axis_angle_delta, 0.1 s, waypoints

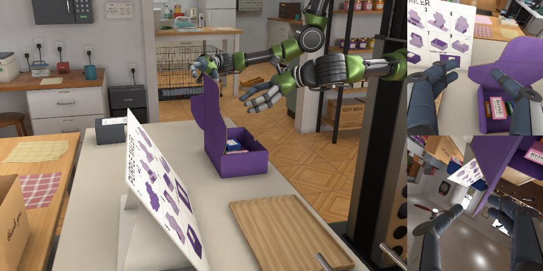R 600 -137 267, 36 90 -24, -82 18 -55, 40, tips 0 -29 146, 12 28 147, -12 28 147. L 538 171 264, 89 -10 -45, -8 -100 6, 55, tips 0 35 145, 12 -36 147, -12 -36 147. Base. Camera 876 1119 545, -20 -91 -36, -98 22 -1

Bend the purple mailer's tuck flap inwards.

right position: 0.0 0.0 0.1; rotation: -0.89 -0.31 0.34 0.3; gripper: 4.1; thumb: 0.0 -0.1 0.0; index: 0.0 0.0 0.0; middle: 0.0 0.0 0.0
left position: 2.2 1.2 1.3; rotation: -0.86 0.44 0.27 50.5; gripper: 4.9; thumb: 0.0 -0.4 0.0; index: 0.0 0.3 0.0; middle: 0.0 0.4 0.0
base: 0.0 0.0 0.0
